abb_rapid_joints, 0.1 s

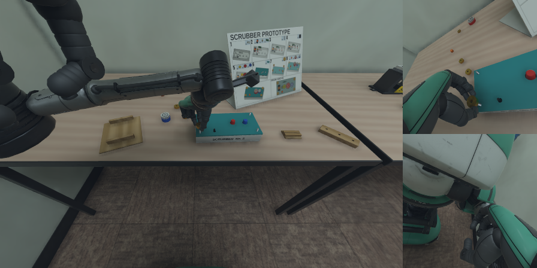R joints 139 6 -76 83 152 -94 -64, 318 106 314, -1 0 -100, -91 41 1, 10, tips 18 29 106, 17 65 108, 6 43 74, -10 40 66, -22 39 60. L joints 112 20 -87 102 56 -103 101, 570 5 77, -1 0 -100, -91 -42 1, 18, tips 14 -30 124, 23 -64 125, 6 -62 125, -10 -43 56, -22 -42 51. Torso joints 91. Base. Head 0 26. Camera 244 0 370, 69 0 -72, 0 -100 0
T_ROB_R: MoveAbsJ [138.5,6.5,-75.7,82.6,152.4,-94.4,-63.8], vmax, fine, tool0;
T_ROB_R: g_MoveTo 10.0;
T_ROB_R: Set_thumb [17.7,29.1,106.4];
T_ROB_R: Set_index [17.4,65.0,107.9];
T_ROB_R: Set_middle [6.5,43.1,73.8];
T_ROB_R: Set_ring [-9.7,40.2,65.7];
T_ROB_R: Set_little [-21.7,38.7,59.5];
T_ROB_L: MoveAbsJ [111.8,20.2,-86.7,101.7,56.1,-102.6,100.9], vmax, fine, tool0;
T_ROB_L: g_MoveTo 17.9;
T_ROB_L: Set_thumb [14.2,-30.0,123.9];
T_ROB_L: Set_index [23.3,-63.5,125.0];
T_ROB_L: Set_middle [5.7,-62.4,124.9];
T_ROB_L: Set_ring [-10.0,-43.3,55.6];
T_ROB_L: Set_little [-21.8,-41.6,50.9];
Set_torso [90.9];
Set_base [0.0,0.0,0.0];
Set_head [0.0,25.6];

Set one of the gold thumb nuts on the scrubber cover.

T_ROB_R: Set_thumb [17.6,29.5,106.4];
T_ROB_R: Set_index [17.3,64.8,107.8];
T_ROB_R: Set_middle [6.4,43.2,73.4];
T_ROB_R: Set_ring [-10.0,40.7,65.6];
T_ROB_R: Set_little [-21.5,38.7,59.5];
T_ROB_L: MoveAbsJ [111.2,20.3,-87.1,101.7,55.5,-102.0,101.1], vmax, fine, tool0;
T_ROB_L: g_MoveTo 3.1;
T_ROB_L: Set_thumb [15.0,-40.1,121.1];
T_ROB_L: Set_index [22.7,-58.6,124.1];
T_ROB_L: Set_middle [5.6,-58.0,123.2];
T_ROB_L: Set_ring [-10.3,-42.7,55.8];
T_ROB_L: Set_little [-21.1,-40.9,51.2];
Set_base [-0.1,0.0,0.0];
